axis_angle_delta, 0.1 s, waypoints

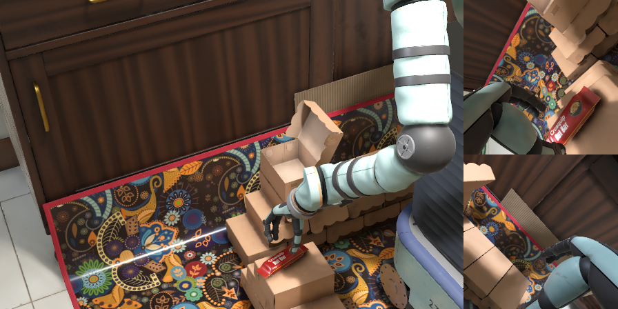R 338 -20 414, 0 0 -100, 100 0 0, 81, tips 13 -10 103, 18 89 104, 3 90 105. L 227 434 253, -20 22 -96, -96 -25 14, 49, tips 13 -8 104, 18 -70 105, 4 -71 105. Camera -778 946 1397, 72 -29 -62, -41 -91 -5

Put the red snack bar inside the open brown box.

right position: 0.0 -0.1 -0.1; rotation: -0.92 0.07 -0.37 0.1
left position: 0.0 0.0 -1.0; rotation: -0.40 -0.39 -0.83 0.7; gripper: 4.1; thumb: 0.0 -0.4 0.0; index: 0.0 0.2 0.0; middle: 0.0 0.2 0.0
